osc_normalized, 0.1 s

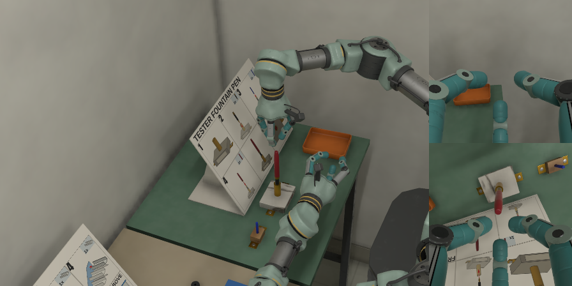R 573 -191 1074, 0 0 -100, 71 70 0, 22, tips 0 -19 147, 17 9 147, -17 9 147. L 399 -182 1053, 2 -100 2, -88 -1 48, 35, tips 0 26 147, 22 -13 146, -22 -13 146. Base. Camera 15 921 2166, 42 -62 -66, -86 -49 -9

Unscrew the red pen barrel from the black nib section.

[0.000, -0.002, 0.000, 0.000, 0.000, 0.000, 0.68, 0.000, 0.000, 0.000, 0.000, 0.000, 0.000, 0.000, 0.000, 0.000, 0.049, -0.016, -0.025, -0.024, -0.010, 0.099, 0.50, 0.000, 0.000, 0.000, 0.000, 0.000, 0.000, 0.000, 0.000, 0.000, 0.000, 0.000, 0.000]
